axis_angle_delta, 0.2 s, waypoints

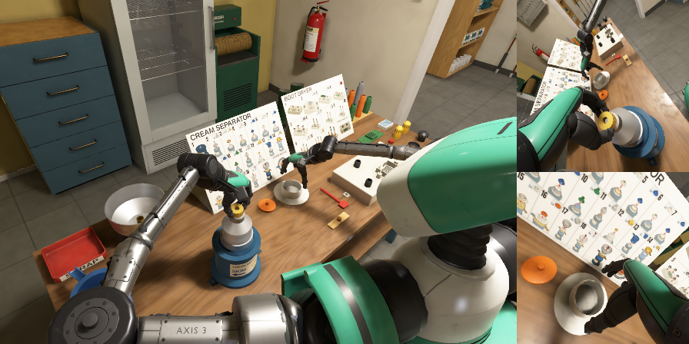R 697 -95 812, 0 0 -100, 94 34 0, 96, tips 15 -9 124, 24 102 125, 7 102 125, -10 41 66, -22 39 59. L 453 219 993, 1 1 -100, -50 87 1, 27, tips 16 -26 124, 24 -69 125, 7 -67 125, -10 -41 57, -22 -41 52. Camera -80 401 1586, 70 -31 -64, -36 -93 6

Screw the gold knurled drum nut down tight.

right position: 0.0 0.0 0.0; gripper: 9.5; thumb: 0.0 0.0 0.0; index: 0.0 0.0 0.0; middle: 0.0 0.0 -0.1; ring: 0.0 0.0 0.0; little: 0.1 0.0 -0.1
left position: 0.0 0.0 0.0; rotation: -0.01 0.02 -1.00 28.5; gripper: 1.2; thumb: -0.1 -1.1 -0.2; index: -0.1 0.7 -0.2; middle: 0.0 0.6 -0.2; ring: -0.1 -0.1 -0.1; little: 0.0 0.0 0.0
